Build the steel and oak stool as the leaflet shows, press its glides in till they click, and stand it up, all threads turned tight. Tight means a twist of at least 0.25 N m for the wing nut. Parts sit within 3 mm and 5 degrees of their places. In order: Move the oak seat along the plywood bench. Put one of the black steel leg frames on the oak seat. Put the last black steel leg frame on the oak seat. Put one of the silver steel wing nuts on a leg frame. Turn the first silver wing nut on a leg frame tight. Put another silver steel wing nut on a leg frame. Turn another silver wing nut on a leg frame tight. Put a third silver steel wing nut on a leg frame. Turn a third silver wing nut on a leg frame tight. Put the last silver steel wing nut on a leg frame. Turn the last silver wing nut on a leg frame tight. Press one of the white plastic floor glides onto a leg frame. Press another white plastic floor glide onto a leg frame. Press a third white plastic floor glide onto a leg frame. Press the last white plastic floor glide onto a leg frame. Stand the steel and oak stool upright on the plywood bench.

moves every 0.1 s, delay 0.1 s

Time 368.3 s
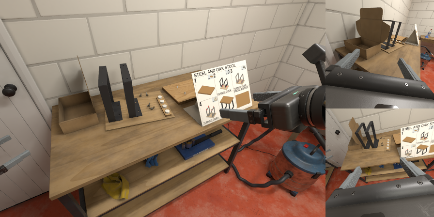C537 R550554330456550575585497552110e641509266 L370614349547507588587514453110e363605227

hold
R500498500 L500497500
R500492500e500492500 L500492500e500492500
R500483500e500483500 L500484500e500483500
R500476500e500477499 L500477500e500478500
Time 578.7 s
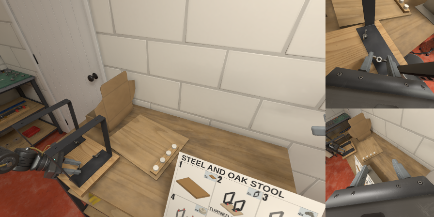C537 R600565324453557567582500558070e663541225 L406667357569568526536500407037e360570293

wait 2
L500501500
L500503500
L500505500
L500506500
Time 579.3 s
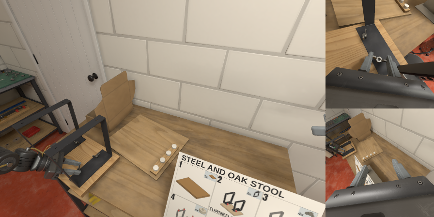C537 R600565324453557567582500558070e663541225 L406668357569568526536500407037e361571293

L500506500
L500505500
L500504500
L500500500
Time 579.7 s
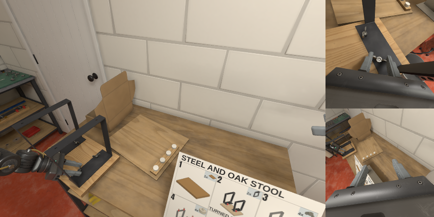C537 R600565324453557567582500558070e663541225 L406670357569568526536500407037e361572294

hold
hold
hold
hold
hold
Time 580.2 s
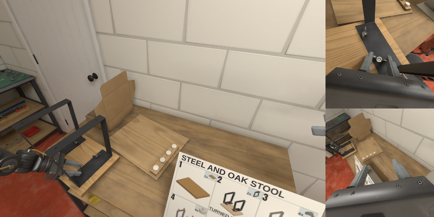C537 R600565324453557567582500558070e663541225 L406670357569568526536500407037e361572294

L500500500500500500518
hold
hold
hold
L501499500
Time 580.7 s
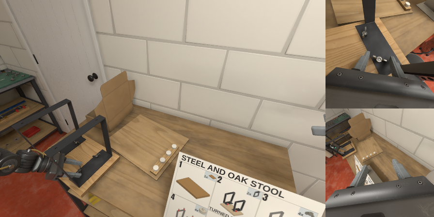C537 R600565324453557567582500558070e663541225 L406670357569568526536500407055e361572294

L506497503502500494500
L510494507505500488500
L507495511505501488500
L500497513503501492500
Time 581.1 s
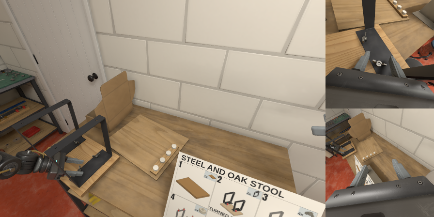C537 R600565324453557567582500558070e663541225 L409668360577558529535500406055e363577294

L490498504
L482499493
L475499493
L472501500
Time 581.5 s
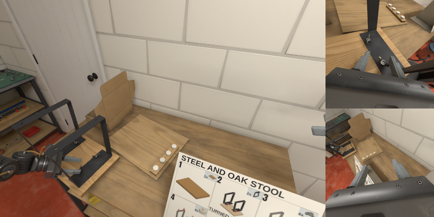C537 R600565324453557567582500558070e663541225 L402667360578555529535500406055e362578293

L478502514
L490501525
L506501527
L521501521
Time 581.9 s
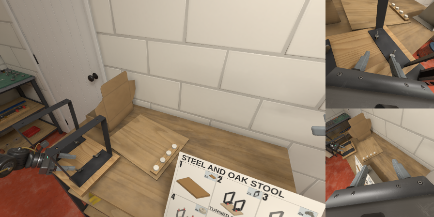C537 R600565324453557567582500557070e664541225 L397667367578555529535500406055e367583297

L531501511
L534501499
L525500485
L514499476
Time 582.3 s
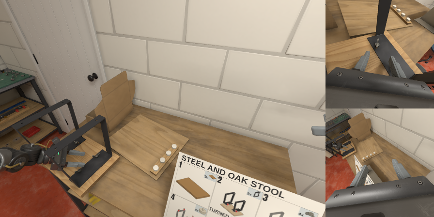C537 R600565324453557567582500558070e663540225 L408668368578555529535500406055e367581299

L497500474
L484501478
L474501486
L471502495
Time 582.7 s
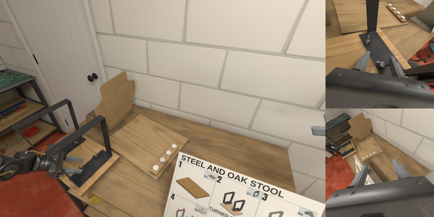C537 R600565324453557567582500558070e663541225 L404667360578555530535500406055e362578293

L474502508
L483501521
L499501526
L513501524
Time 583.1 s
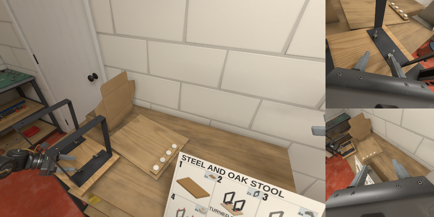C537 R600565324453557567582500558070e664541225 L397668366578555529535500406055e366583297

L526501517
L531501508
L527501493
L519501481
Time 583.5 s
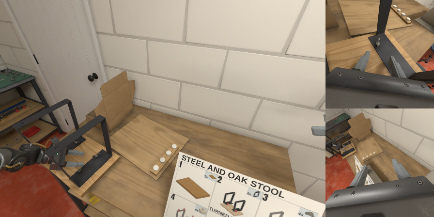C537 R600565324453557567582500558070e663540225 L407668369578555529535500406055e367582299

L504500474
L491500474
L479501480
L472502489
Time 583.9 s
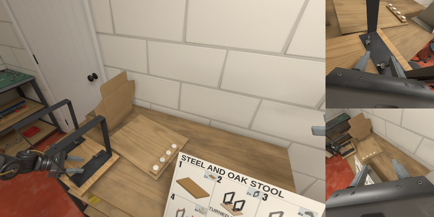C537 R600565324453557567582500558070e663541225 L405668360578555530535500406055e362579294

L473502504
L478502517
L492500526
L505500526
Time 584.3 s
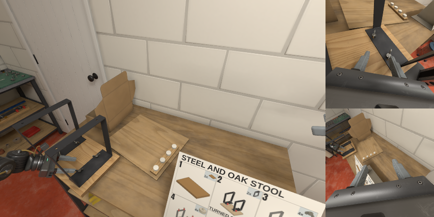C537 R600565324453557567582500558070e664541225 L397668365578555529535500406056e366582296

L519500522
L527500514
L527501499
L523501486
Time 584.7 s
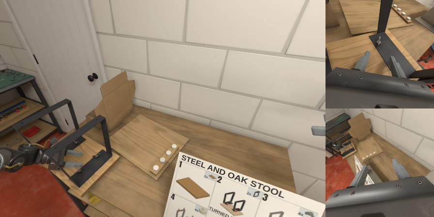C537 R600565324453557567582500558070e663541225 L406668370578555529535500406055e368583300

L511500476
L500499473
L486500476
L475501485
